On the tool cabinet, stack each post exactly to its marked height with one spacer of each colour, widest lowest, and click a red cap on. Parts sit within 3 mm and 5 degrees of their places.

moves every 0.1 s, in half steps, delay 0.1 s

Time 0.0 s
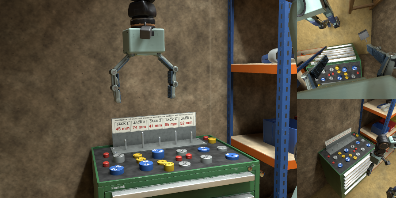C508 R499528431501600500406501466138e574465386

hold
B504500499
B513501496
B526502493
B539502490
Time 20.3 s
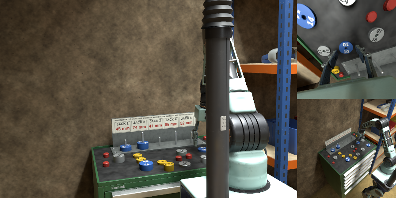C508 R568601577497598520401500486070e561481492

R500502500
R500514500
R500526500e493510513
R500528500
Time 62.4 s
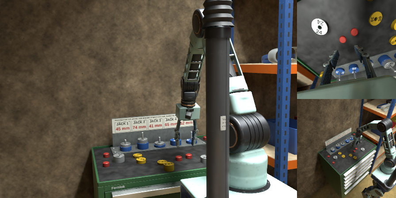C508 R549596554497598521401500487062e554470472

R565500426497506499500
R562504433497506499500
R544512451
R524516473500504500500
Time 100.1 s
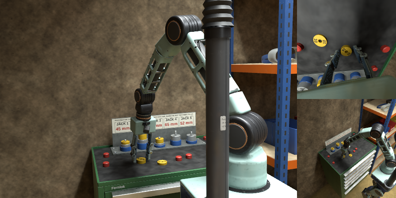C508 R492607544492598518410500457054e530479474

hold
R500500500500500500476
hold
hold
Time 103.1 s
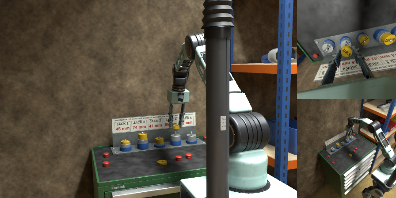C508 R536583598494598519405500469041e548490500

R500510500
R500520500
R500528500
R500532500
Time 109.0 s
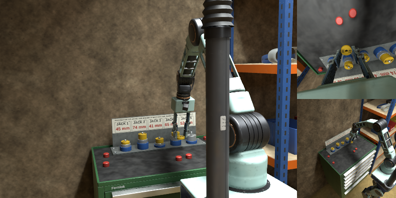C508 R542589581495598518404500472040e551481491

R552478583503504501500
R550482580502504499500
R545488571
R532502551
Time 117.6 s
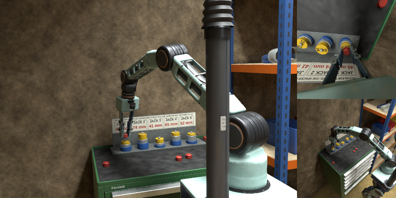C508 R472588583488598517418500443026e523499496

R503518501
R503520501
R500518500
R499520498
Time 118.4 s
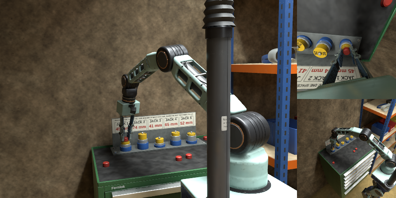C508 R472593583487598518418500443026e523500497

hold
hold
R498516501
R498502501
R498496501
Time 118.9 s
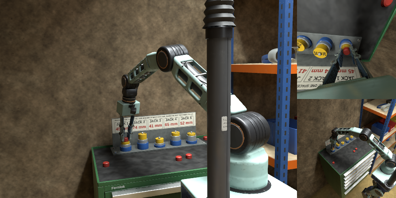C508 R472593583488598517418500443026e523500497

hold
hold
R500494500
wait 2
R500494500500500500513
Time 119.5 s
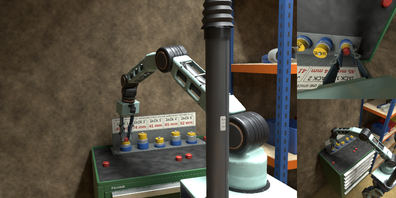C508 R472593583489598516418500443026e523500497

hold
R500496500
hold
hold
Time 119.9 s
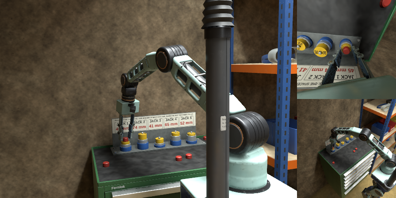C508 R472592583489598517418500443040e523500497

hold
hold
hold
R499478498
R497456495500498500500
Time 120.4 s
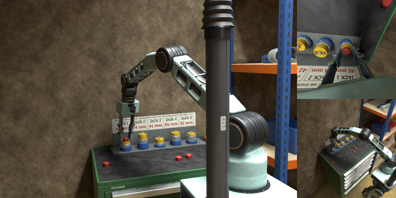C508 R472592583489598516418500443040e523500497

R490452473500494500500
R482468450500488500500
R473490428500478500500
R467512413500472500500
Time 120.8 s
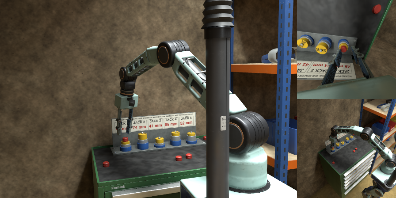C508 R469583576487598516422500437040e524493491

R466526407500468500500
R464532408499466498500
R465534410499466498500e494482467
R466534412500468500500
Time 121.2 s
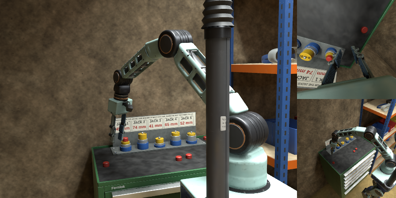C508 R461590554484598512442500419040e524487483

R470536414500472500500
R473536424498478501500
R481534447497486499500
R489528472499492498500
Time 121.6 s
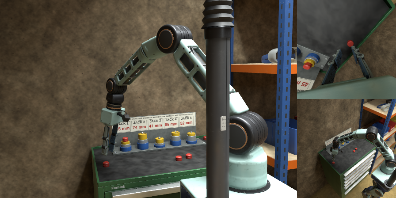C508 R455597539482598509456500410040e523485478

R494516489
hold
hold
hold
hold
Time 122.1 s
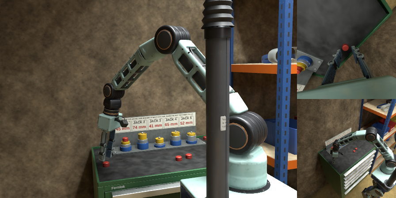C508 R454600537482598509458500409040e522486478

R504516503
R506532503
R504534503
R501524502
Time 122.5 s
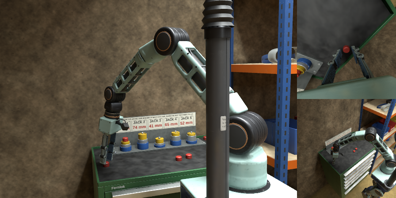C508 R455605537482598508458500409040e521487480

R500512500
hold
hold
R500500500500500500476
hold
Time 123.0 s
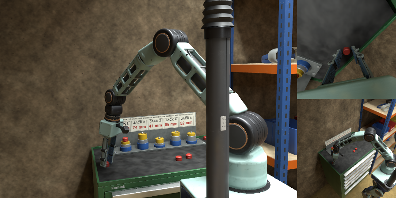C508 R455606537482598509458500409039e521488481

hold
hold
hold
hold
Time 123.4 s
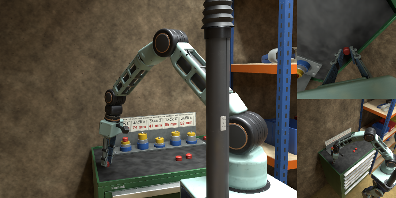C508 R455606537482598509458500409026e521488481

hold
hold
R506480506500502500500
R514462517500504500500
R531452540500510500500
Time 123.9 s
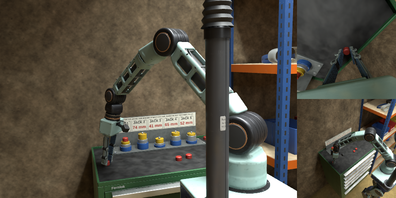C508 R456602539482598509456500410026e522486480

R545456562498516501500
R554458575498522501500
R554462575500526500500
R553464574502528499500
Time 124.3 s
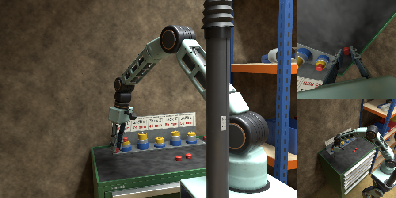C508 R469592555484598512441500420026e528485483

R556464574502528499500
R557466576500528500500
R555466577500528500500
R556464579500528500500
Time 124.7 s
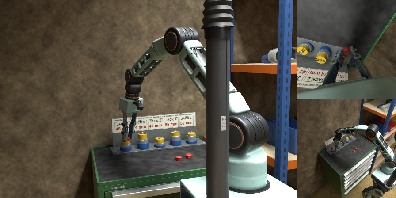C508 R481584572487598514425500434026e531487487

R553466574500526500500
R551472570502522499500
R548480565502518499500
R534498546500512500500
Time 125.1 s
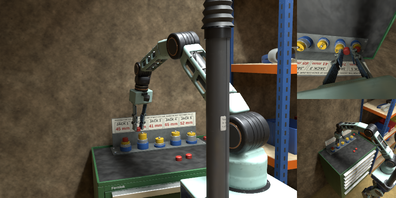C508 R492579586490598516416500446026e533491494

R518510525501506502500
R507510510
hold
hold
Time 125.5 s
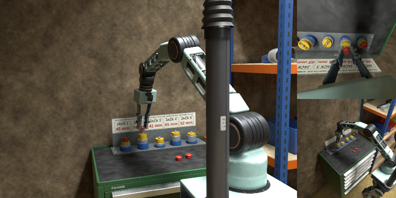C508 R494580588489598517415500447026e533492496

R500510500
R500518500
R500520500
R500518500
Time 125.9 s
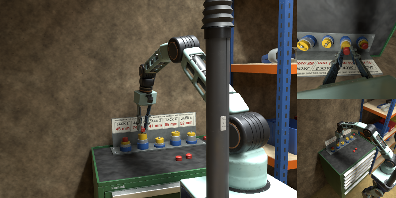C508 R494584588489598517415500447026e533493497

R500522500500502500500
R500526500
R500534500
R498532501
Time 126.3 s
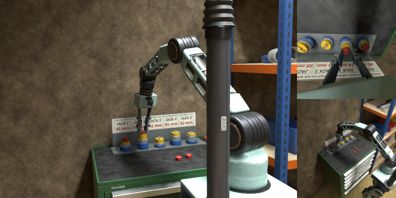C508 R494585588489598519415500448026e533493497

R498534501
hold
hold
R498516501
R498502501
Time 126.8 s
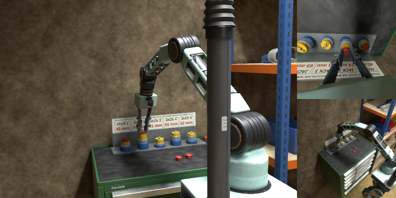C508 R494585588489598518415500448026e533493497

R498498501
R498496501
hold
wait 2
R498496501500500500513
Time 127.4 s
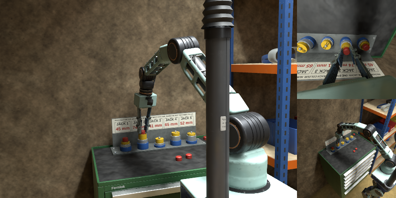C508 R494585588490598517415500448026e533493497

hold
hold
hold
hold
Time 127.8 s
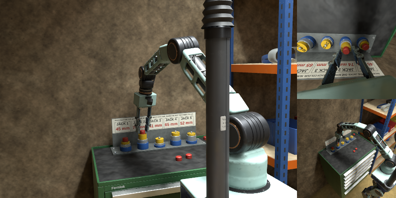C508 R494585588490598517415500448039e533493497

hold
R507482492
R516468480
R534474454500502500500e517452455
R552494431500504500500e524440439
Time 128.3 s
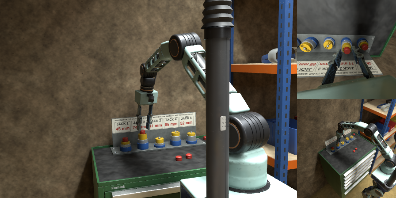C508 R497580583490598517414500449039e535487492

R562514421500506500500
R568526420500508500500
R568532425499508498500
R570534424497510499500
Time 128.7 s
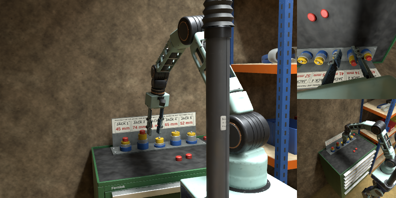C508 R513586564490598519411500454039e543476478

R572536427497510499500
R575538432499510498500
R573540438499510498500
R566540449497508499500
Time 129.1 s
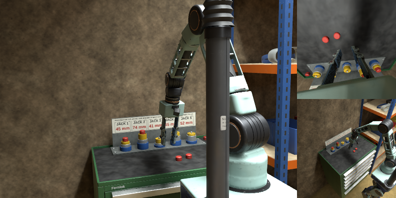C508 R527593551492598519408500460039e550470470

R546538466
R527532483499502498500
R511518494
hold
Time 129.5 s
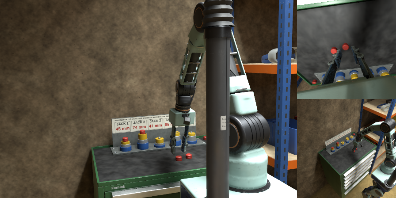C508 R534599546492598519408500462039e552470470

hold
hold
R499518498
R500534500
R502536499
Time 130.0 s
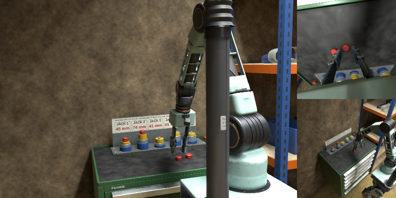C508 R534603546493598519408500462039e551471472

R500524500
R500512500
R500504500
hold
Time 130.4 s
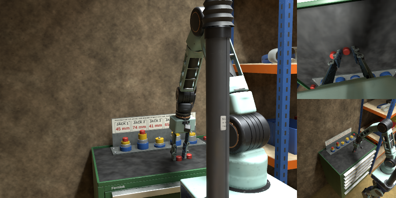C508 R534606546492598519408500462039e550472475

R500500500500500500476
hold
R500500500
hold
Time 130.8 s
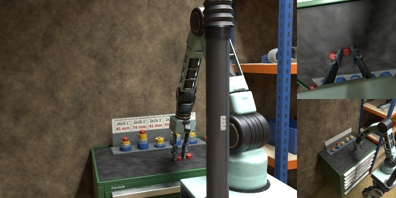C508 R534606546492598519408500462027e550472475

hold
hold
R495478512
R488458529500502500500
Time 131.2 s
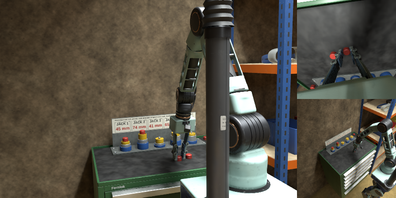C508 R533605547492598519408500462026e550472474

R476452556500504500500
R464458581500506500500
R460462594500506500500
R459466597500506500500
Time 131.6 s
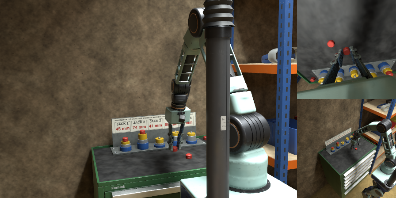C508 R527595563494598518406500465026e546475479

R459466597501508502500
R459468597501508502500
R460470594503506501500
R463478588503504501500
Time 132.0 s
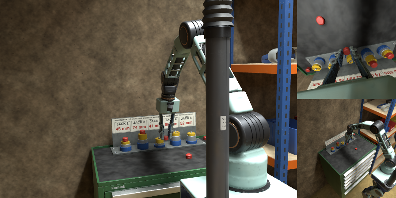C508 R518588583495598518404500470026e540485491

R475496563503504501500
R486510537
R494508514
R497502504
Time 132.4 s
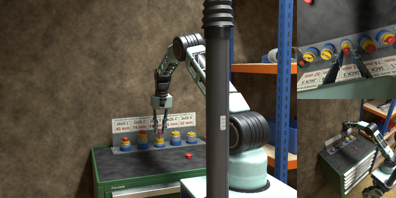C508 R515589593495598519404500472026e538492498

hold
R500500500
R500502500
R500508500e493504499
